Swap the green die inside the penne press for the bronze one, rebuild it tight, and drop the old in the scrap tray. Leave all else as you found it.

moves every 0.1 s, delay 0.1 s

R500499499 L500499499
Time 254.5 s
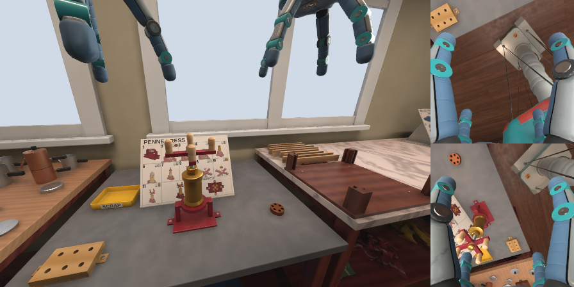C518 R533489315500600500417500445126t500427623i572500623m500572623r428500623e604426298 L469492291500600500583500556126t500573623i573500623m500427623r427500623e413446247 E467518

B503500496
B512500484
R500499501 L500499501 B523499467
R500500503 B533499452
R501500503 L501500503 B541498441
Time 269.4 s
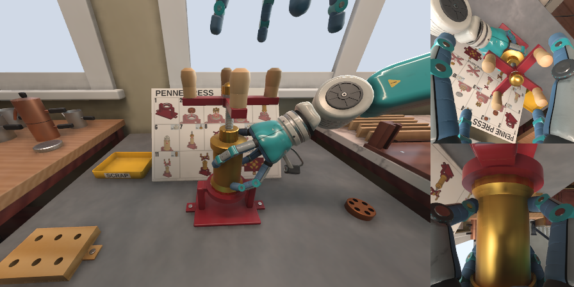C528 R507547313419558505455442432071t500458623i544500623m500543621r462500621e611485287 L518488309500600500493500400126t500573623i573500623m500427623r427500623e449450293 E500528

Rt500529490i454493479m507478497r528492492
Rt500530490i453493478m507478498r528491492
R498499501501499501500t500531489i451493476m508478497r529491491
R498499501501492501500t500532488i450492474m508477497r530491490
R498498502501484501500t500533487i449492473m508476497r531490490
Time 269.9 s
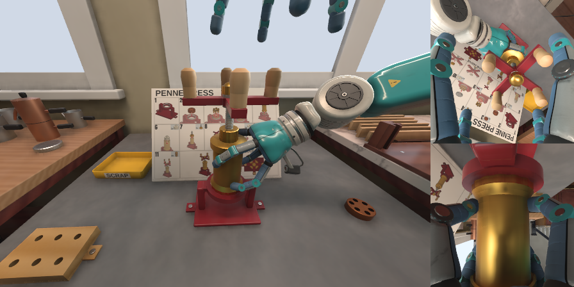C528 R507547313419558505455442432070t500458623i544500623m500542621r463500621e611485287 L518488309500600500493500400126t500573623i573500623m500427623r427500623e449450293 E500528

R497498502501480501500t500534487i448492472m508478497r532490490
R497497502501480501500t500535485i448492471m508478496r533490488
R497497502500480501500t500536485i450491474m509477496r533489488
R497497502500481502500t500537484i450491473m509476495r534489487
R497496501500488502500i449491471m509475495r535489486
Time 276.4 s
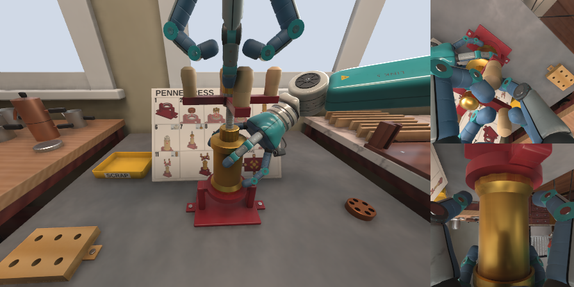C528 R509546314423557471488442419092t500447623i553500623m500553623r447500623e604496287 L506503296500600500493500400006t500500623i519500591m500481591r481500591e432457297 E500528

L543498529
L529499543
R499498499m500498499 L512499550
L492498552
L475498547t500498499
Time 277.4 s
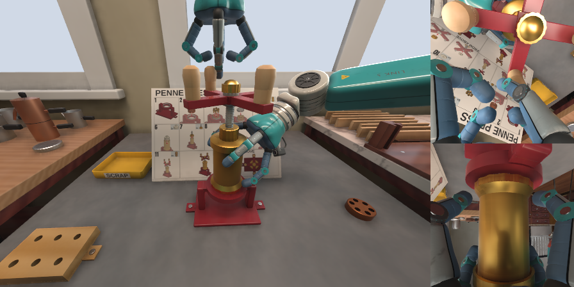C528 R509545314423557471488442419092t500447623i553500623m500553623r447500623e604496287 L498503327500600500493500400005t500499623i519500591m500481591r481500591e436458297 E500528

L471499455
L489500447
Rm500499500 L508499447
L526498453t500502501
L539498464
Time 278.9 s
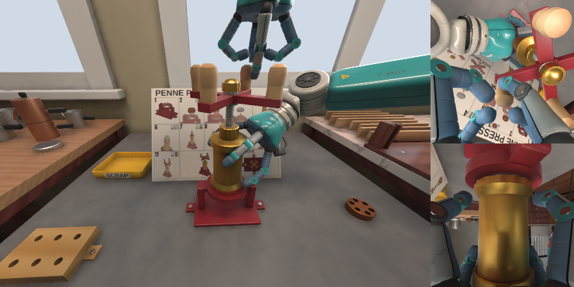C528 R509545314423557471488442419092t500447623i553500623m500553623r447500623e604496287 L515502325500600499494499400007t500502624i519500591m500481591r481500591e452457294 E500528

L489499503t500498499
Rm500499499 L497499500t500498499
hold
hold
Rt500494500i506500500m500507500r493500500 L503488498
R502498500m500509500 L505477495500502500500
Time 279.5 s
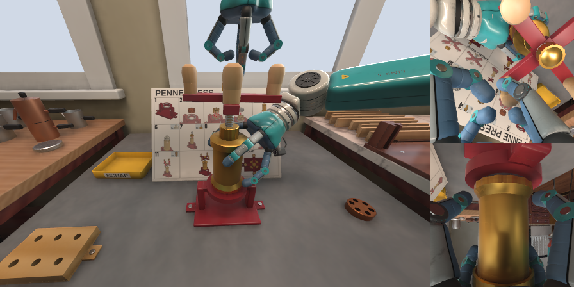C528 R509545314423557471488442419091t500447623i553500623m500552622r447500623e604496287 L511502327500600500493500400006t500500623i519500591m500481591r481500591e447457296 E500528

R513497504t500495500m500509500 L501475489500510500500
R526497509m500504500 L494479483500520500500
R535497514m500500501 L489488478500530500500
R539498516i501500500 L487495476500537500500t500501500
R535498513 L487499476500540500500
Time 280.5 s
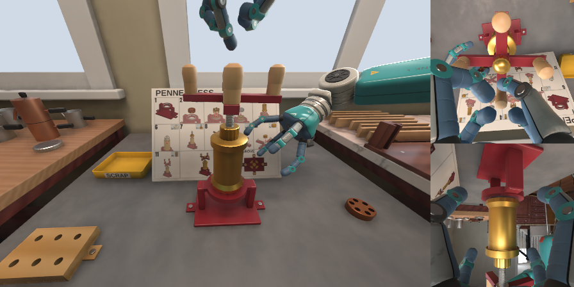C528 R531544322424558471487442419105t500441623i559500623m500559623r441500623e613495283 L505492312500600500425500434006t500500623i519500591m500481591r481500591e436454296 E500528

hold
hold
Lt500503502i501500503m500499503r499500503
Lt500521507i508500518m500492518r492500518
Lt500542508i528500531m500472531r472500531
Lt500556502i542500528m500458528r458500528
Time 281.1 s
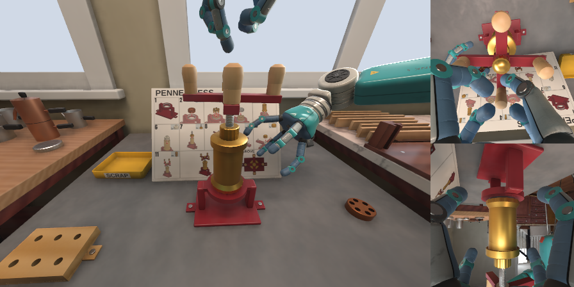C528 R530544322424558471487442419105t500441623i559500623m500559623r441500623e613494283 L505493312500600500425500434022t500513628i523500602m500477603r477500602e436454296 E500528

Lt500548495i544500514m500456514r456500514
Lm500471502
Lt500516494i514500498m500486498r486500498
hold
hold
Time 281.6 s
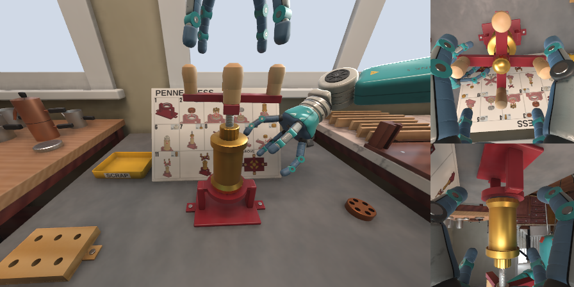C528 R530544322424558471487442419105t500441623i559500623m500559623r441500623e613494283 L505493312500600500425500434126t500568625i571500624m500429624r429500624e436454296 E500528

L501511499t500491500i492500500m500508500r508500500
L501523499t500487500i487500500m500512500r513500500
L501531500t500489500i488500500m500511500r512500500
L500533500t500493499i489500499m500510499r511500499
L500528499t500495500i489500500m500511500r511500500
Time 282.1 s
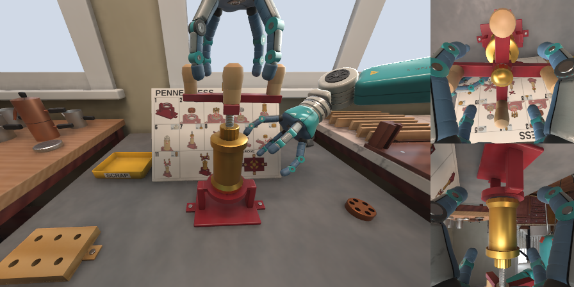C528 R530544322424558471487442419105t500441623i559500623m500559623r441500623e613494283 L505504313500600499425500434106t500559624i559500623m500440624r441500623e436458297 E500528

L500519498t500495500i488500500m500511500r512500500
L500509499t500495500i487500500m500512500r513500500
L500502499t500493500i488500500m500511500r512500500
L500499499t500492500i488500500m500512500r512500500
Lt500492500i488500500m500512500r512500500
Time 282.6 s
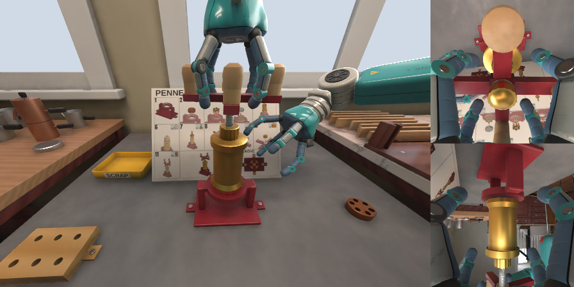C528 R530544322424558471487442419105t500441623i559500623m500559623r441500623e613494283 L505511313500600500425500434083t500552624i544500623m500455623r456500623e435464298 E500528

Lt500492500i488500500m500512500r512500500
Lt500490500i488500500m500513500r512500500
Lt500488500i488500500m500513500r512500500
Lt500487500i488500500m500513500r512500500
Lt500487500i495500500m500506500r505500500
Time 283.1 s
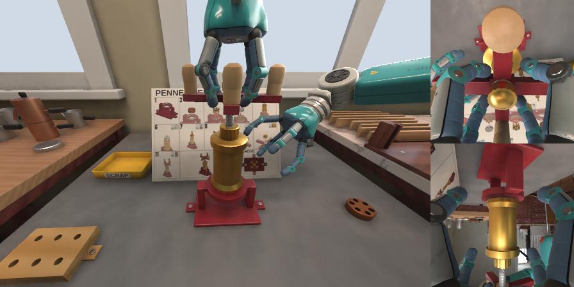C528 R530544322424558471487442419105t500441623i559500623m500559623r441500623e613494283 L505511312500600500425500434047t500535624i525500623m500474624r475500623e435464298 E500528

Lt500487499i500500499m500504499r500500499
Lt500493499i491500497m500508497r508500497
Lt500485492i471500485m500528485r529500485
Lt500472480i455500464m500544464r544500465
Lt500464470i450500448m500548448r548500449
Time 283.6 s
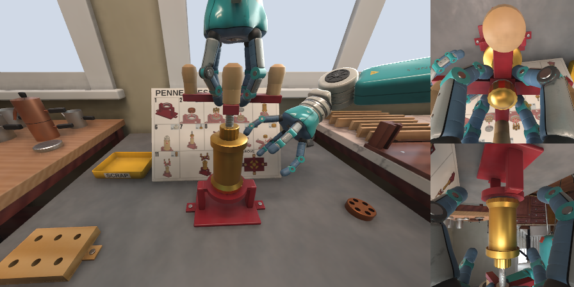C528 R530544322424558471487442419105t500441623i559500623m500559623r441500623e613494283 L505511313500600500425500434032t500525623i523500623m500479623r479500623e435464298 E500528

L499498497500497500500m500546451r546500452
L499497497500480500500t500465473i450500449m500545452r545500454
L499497497500461501500i450500450m500545453r544500455
L499497497500452501500
L500497497500451500500
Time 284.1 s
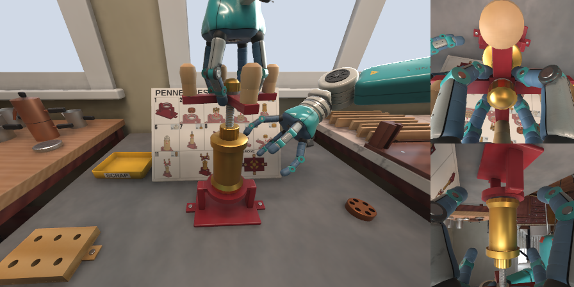C528 R530544322424558471487442420105t500441623i559500623m500559623r441500623e613494283 L505511313500600500456500410028t500523622i524500623m500482622r482500622e435463298 E500528

R500498499 L500497497500450500500
L500497497500450500500
L500497497500450500500
L501498498500451500500
L501498498500451501500
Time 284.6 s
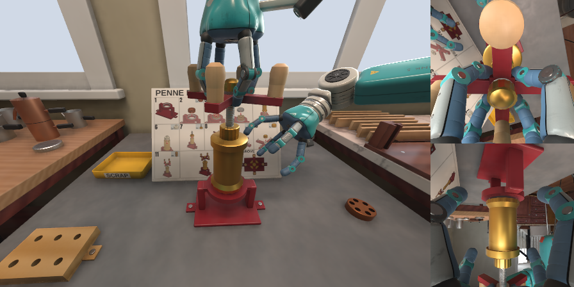C528 R530544322424558471487442420105t500441623i559500623m500559623r441500623e613494283 L505511312501600500547500412028t500523622i524500623m500482622r482500622e434462298 E500528

L501498498500451500500
L501498499500450500500
L501498499499450500500
L501498500499451500500t500466474m501545453
L501498500500450500500i450500449m501545453
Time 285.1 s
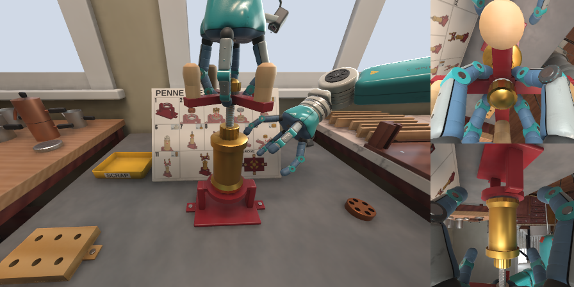C528 R530544322424558471487442419105t500441623i559500623m500559623r441500623e613494283 L505511312500600500599500485028t500523622i524500623m500482622r482500622e434460298 E500528

L501498500500450500500m502545453
L500498500500450500500m502545453r544501455
L500498501500450500500m502545453r544501455
L500498501500450500500m502545453r544501455
L499498501500450500500m502545453r544501455
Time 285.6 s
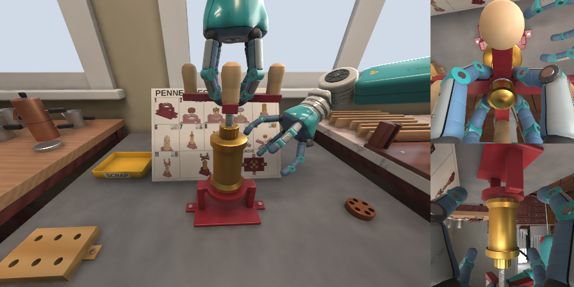C528 R530544322424558471487442419105t500441623i559500623m500559623r441500623e613494283 L505511311499600500577500564029t500524621i523500623m500482622r482500622e435457297 E500528

L499498501500450500500i451501449m502545453r544501456
L498498501500450500500i451501449m502545453r544501456
L498499501501450500500i451501449m502545453r544501456
L498499501501450500500i451501449m502545453r544501456e500491498
L497499501500451500500i451501449m502545453r544501456
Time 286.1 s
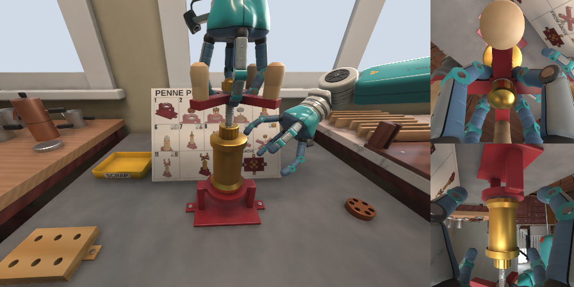C528 R530544322424557471487442419105t500441623i559500623m500559623r441500623e612494283 L506511312500600500484500599029t500524621i523500623m500482622r481500622e436454296 E500528

L497499500500450500500i451501449m502545453r544501456
L497499500500450500500i451501449m502545453r544501456
L497499500500450500500i451501449m502545454r544501457
L497499499500454500500i451501449m502545454r544501457
L497499499500471501500i451501449m502545454r544501457
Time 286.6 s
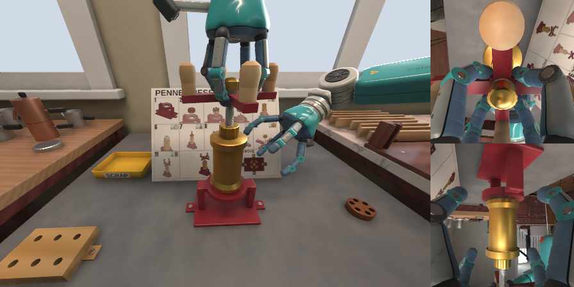C528 R530544322424557471487442420105t500441623i559500623m500559623r441500623e613494283 L506511312500600500411501545029t500524621i523500623m500482622r481500622e436450295 E500528

L497499498i451501449m502545454r544501457
Li451501449m502545454r544501457
Li451501449m503545454r544501457
Li451501448m503545453r544501457
L497498498i451501449m503545454r544501458
L497497498i451501449m503545454r544501458
L497495498i451501449m503545454r544501458
L497493498t501466474i451501448m503545454r544501458
L497491498t501466474i451501448m503545454r544501458
L497490498501500500500t501466474i451501448m503545454r544501458
Li451500450m500545451r545500452
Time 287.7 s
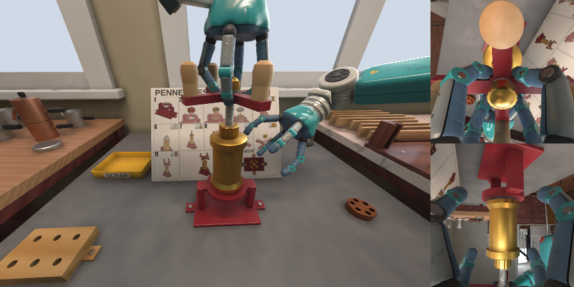C528 R530544322424557471487442420105t500441623i559500623m500559623r441500623e612494282 L506511312500600499404500530029t500524621i523500623m500481622r481500622e436449295 E500528

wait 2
L496493498t500480490i467500481m500530481r530500481
L496495498t500499500i499500500m500501500r501500500
L496487498t500501500i501500500m500499500r499500500
L496477498t500502499i502500499m500498499r499500499
L497471498t500503500i502500500m500499499r499500499
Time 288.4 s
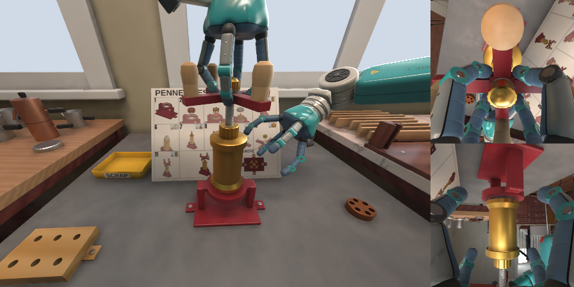C528 R530544322424558471487442419105t500441623i559500623m500559623r441500623e613494283 L506509312500600500404500529034t500525622i526500624m500478624r478500624e436448295 E500528

L499473499500504500500t500509501i508500500m500490500r490500500
L501483500500522500500t500510501i510500500m500486500r486500501
L500494500500541500500t500507501
L500499499500550500500m500493500r493500500
L500499498500552500500
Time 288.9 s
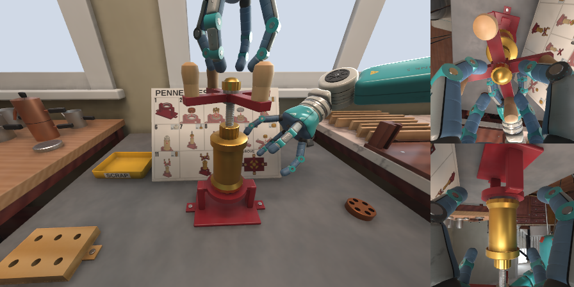C528 R530544322424558471487442419105t500441623i559500623m500559623r441500623e613494283 L505499312500600500419500558055t500535623i534500623m500467623r468500623e436445294 E500528

L500499498500552500500r498500500
L500499499501552500500
L500498499501551500500
L500499499500552500500
L500498499500552500500
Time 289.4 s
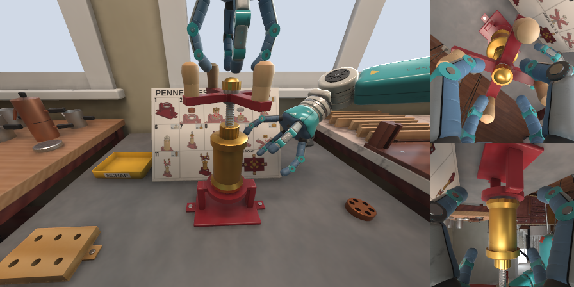C528 R530544322424558471487442419105t500441623i559500623m500559623r441500623e613494283 L505499312500600500503500600058t500536623i536500623m500464623r464500623e435449295 E500528

L500498499500551500500
L500499498500551500500
L500499499501551500500
L500498499501552500500
L500499499500552500500
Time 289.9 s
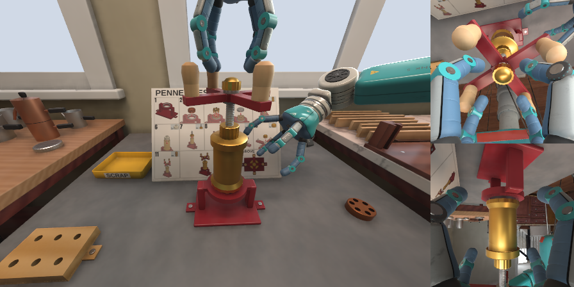C528 R530544322424558471487442419105t500441623i559500623m500559623r441500623e613494283 L505499312500600500579500561058t500536623i536500623m500464623r464500623e435453296 E500528

L500499499500551500500
L500498499500551500500
L500498499500552500500
L500499499500552500500
L500499499500551500500
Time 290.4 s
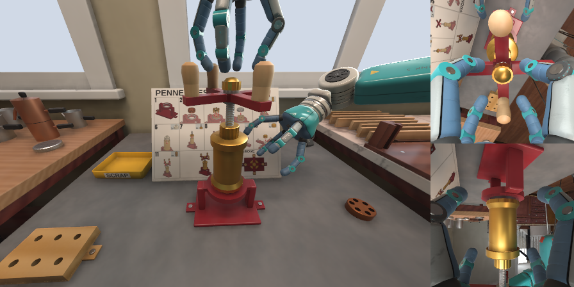C528 R530544322424558471487442419105t500441623i559500623m500559623r441500623e613494283 L505499312500600500595500468058t500536623i536500623m500464623r464500623e436456297 E500528

L500499499500551500500
L500498499500552500500
L500498499500552500500
L500499499500551500500
L500501499500548500500
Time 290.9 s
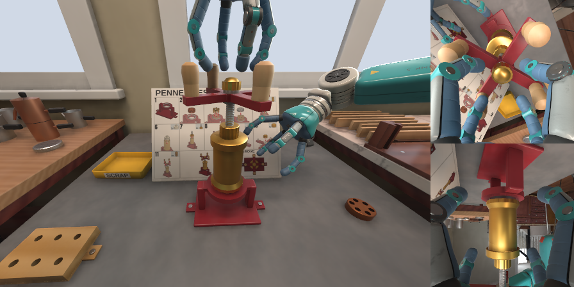C528 R530544322424558471487442419105t500441623i559500623m500559623r441500623e613494283 L505499312500600500526500403058t500536623i536500623m500464623r464500623e436458297 E500528

L500512498500530500500
L500524498500511500500
L500526499
L500520499
L500510499
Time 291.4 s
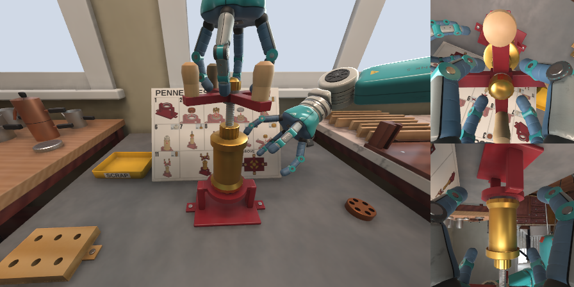C528 R530544322424558471487442419105t500441623i559500623m500559623r441500623e613494283 L505508312500600499470499405058t500536623i536500623m500464623r464500623e436464298 E500528

hold
L500499499
hold
Lt500496500i496500500m500504500r504500500
Lt500495500i495500500m500505500r505500500
Lt500495500i495500500m500505500r505500500
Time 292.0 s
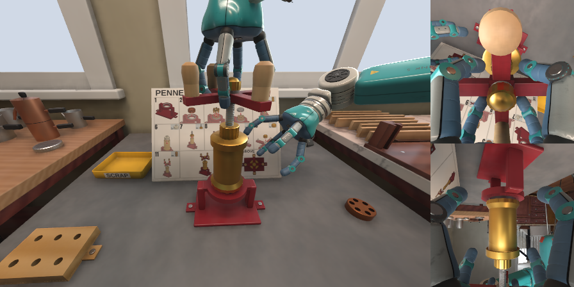C528 R530544322424558471487442419105t500441623i559500623m500559623r441500623e613494283 L505511312500600499470499405055t500534623i534500623m500466623r466500623e435466298 E500528

Lt500495500i495500500m500505500r505500500
Lt500495500i495500500m500505500r505500500
Lt500495500i495500500m500505500r505500500
Lt500495500i495500500m500505500r505500500
Lt500495500i495500500m500505500r505500500
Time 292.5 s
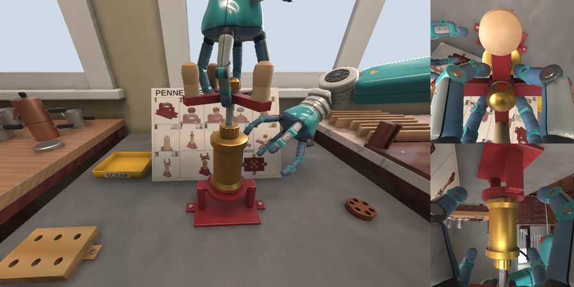C528 R530544322424558471487442419105t500441623i559500623m500559623r441500623e613494283 L505511312500600499470499405041t500527623i528500623m500472623r472500623e435466298 E500528

Lt500495500i495500500m500505500r505500500
Lt500501500i499500500m500501500r505500500
Lt500492497i488500496m500512496r511500496
Lt500476487i467500480m500533480r532500480
Lt500464473i454500458m500546459r545500459
Lt500462469i452500451m500547452r546500453
Lt500465471i452500451m500548452r544500455
